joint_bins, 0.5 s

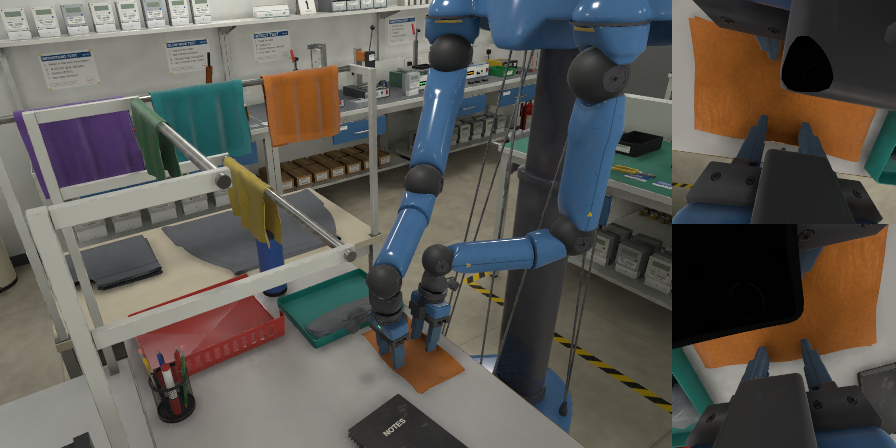R joints -34 33 42 3 -79 -147, 493 81 15, -9 0 -100, -1 100 0, 47. L joints -26 -7 97 -4 -82 26, 394 81 18, 16 0 -99, 1 -100 0, 46. Torso joints 737. Base. Camera 1033 823 834, -43 -78 -45, -86 50 -5

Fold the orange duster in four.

128 128 127 127 129 128 111 128 128 127 128 129 128 113 128 128 128 128
